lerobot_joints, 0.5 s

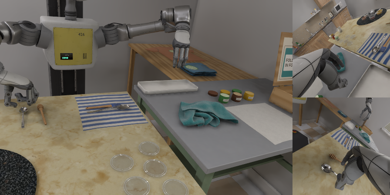R joints 70 78 -57 103 124 -70 -48, 598 -294 811, 0 0 -100, 7 100 0, 17, tips 16 27 123, 18 75 124, 6 47 80, -11 43 71. L joints 87 87 -63 109 98 -66 20, 639 344 964, 0 0 -100, -90 44 -1, 39, tips 14 -23 134, 25 -78 136, 6 -78 135, -11 -80 131. Torso joints 465. Base. Camera 1417 -284 1245, -76 48 -44, 48 87 13
{"right_j1.pos": 70.3, "right_j2.pos": 77.5, "right_j3.pos": -57.2, "right_j4.pos": 103.0, "right_j5.pos": 123.8, "right_j6.pos": -69.6, "right_j7.pos": -48.0, "right_grip.pos": 17, "right_thumb_x.pos": 15.8, "right_thumb_y.pos": 27.2, "right_thumb_z.pos": 122.5, "right_index_x.pos": 17.7, "right_index_y.pos": 74.6, "right_index_z.pos": 123.7, "right_middle_x.pos": 6.4, "right_middle_y.pos": 46.8, "right_middle_z.pos": 79.7, "right_ring_x.pos": -11.0, "right_ring_y.pos": 43.3, "right_ring_z.pos": 71.0, "left_j1.pos": 87.0, "left_j2.pos": 86.9, "left_j3.pos": -63.3, "left_j4.pos": 109.3, "left_j5.pos": 98.1, "left_j6.pos": -65.5, "left_j7.pos": 20.2, "left_grip.pos": 38, "left_thumb_x.pos": 14.0, "left_thumb_y.pos": -22.8, "left_thumb_z.pos": 133.9, "left_index_x.pos": 24.7, "left_index_y.pos": -78.3, "left_index_z.pos": 135.6, "left_middle_x.pos": 6.3, "left_middle_y.pos": -78.4, "left_middle_z.pos": 135.3, "left_ring_x.pos": -11.2, "left_ring_y.pos": -79.7, "left_ring_z.pos": 131.3, "t1.pos": 465.0, "forward.pos": 0.0, "left.pos": 0.0, "turn_left.pos": 0.0}

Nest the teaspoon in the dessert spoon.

{"right_j1.pos": 66.6, "right_j2.pos": 77.0, "right_j3.pos": -57.8, "right_j4.pos": 104.5, "right_j5.pos": 121.8, "right_j6.pos": -66.6, "right_j7.pos": -49.5, "right_grip.pos": 6, "right_thumb_x.pos": 17.3, "right_thumb_y.pos": 36.3, "right_thumb_z.pos": 122.6, "right_index_x.pos": 18.7, "right_index_y.pos": 66.9, "right_index_z.pos": 123.9, "right_middle_x.pos": 6.3, "right_middle_y.pos": 46.8, "right_middle_z.pos": 79.3, "right_ring_x.pos": -11.0, "right_ring_y.pos": 43.3, "right_ring_z.pos": 71.1, "left_j1.pos": 87.0, "left_j2.pos": 86.9, "left_j3.pos": -63.3, "left_j4.pos": 109.3, "left_j5.pos": 98.1, "left_j6.pos": -65.5, "left_j7.pos": 20.2, "left_grip.pos": 38, "left_thumb_x.pos": 13.9, "left_thumb_y.pos": -22.8, "left_thumb_z.pos": 133.8, "left_index_x.pos": 24.7, "left_index_y.pos": -77.5, "left_index_z.pos": 135.6, "left_middle_x.pos": 6.3, "left_middle_y.pos": -78.0, "left_middle_z.pos": 135.3, "left_ring_x.pos": -11.2, "left_ring_y.pos": -79.6, "left_ring_z.pos": 131.3, "t1.pos": 465.0, "forward.pos": 0.2, "left.pos": -0.2, "turn_left.pos": 0.0}
